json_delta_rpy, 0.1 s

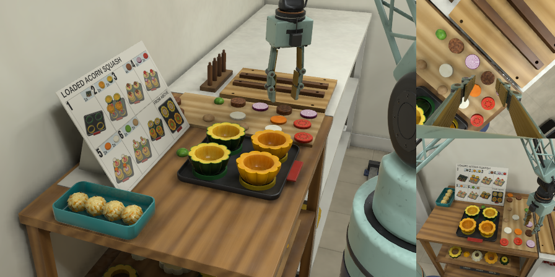R 86 -830 84, 1 1 -100, -98 -20 -1, 65. Base. Camera 424 618 713, -6 -88 -48, -100 7 0

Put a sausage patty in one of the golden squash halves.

{"arm": {"position": {"x": -1.2, "y": -0.3, "z": -3.2}}}
